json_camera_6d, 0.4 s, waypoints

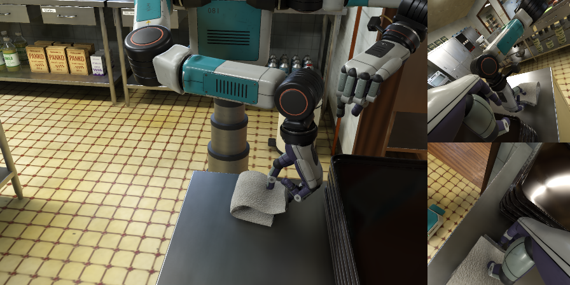R 137 97 785, -51 66 55, 82 57 8, 14, tips 14 24 122, 15 70 123, 6 36 87, -9 31 78, -19 32 71. L 253 -61 730, -15 90 42, 83 -12 54, 11, tips 15 -26 122, 15 -69 123, 6 -37 87, -9 -32 78, -18 -32 70. Camera 1321, 0 -86 -51
{"right": {"position": [0.137, 0.097, 0.785], "rotation": [0.261, -0.493, 0.830, 0.818, 0.569, 0.080], "gripper": 0.014, "thumb": [0.014, 0.024, 0.122], "index": [0.015, 0.070, 0.123], "middle": [0.006, 0.036, 0.087], "ring": [-0.009, 0.031, 0.078], "little": [-0.019, 0.032, 0.071]}, "left": {"position": [0.253, -0.061, 0.730], "rotation": [-0.532, -0.430, 0.729, 0.834, -0.117, 0.539], "gripper": 0.011, "thumb": [0.015, -0.026, 0.122], "index": [0.015, -0.069, 0.123], "middle": [0.006, -0.037, 0.087], "ring": [-0.009, -0.032, 0.078], "little": [-0.018, -0.032, 0.070]}}

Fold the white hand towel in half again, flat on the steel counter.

{"right": {"position": [0.140, 0.097, 0.784], "rotation": [0.264, -0.492, 0.830, 0.818, 0.570, 0.078], "gripper": 0.014, "thumb": [0.015, 0.025, 0.122], "index": [0.015, 0.071, 0.123], "middle": [0.006, 0.036, 0.086], "ring": [-0.009, 0.031, 0.077], "little": [-0.018, 0.032, 0.071]}, "left": {"position": [0.253, -0.062, 0.731], "rotation": [-0.532, -0.429, 0.730, 0.834, -0.117, 0.539], "gripper": 0.011, "thumb": [0.014, -0.025, 0.121], "index": [0.015, -0.069, 0.123], "middle": [0.006, -0.036, 0.087], "ring": [-0.009, -0.031, 0.077], "little": [-0.017, -0.033, 0.070]}}
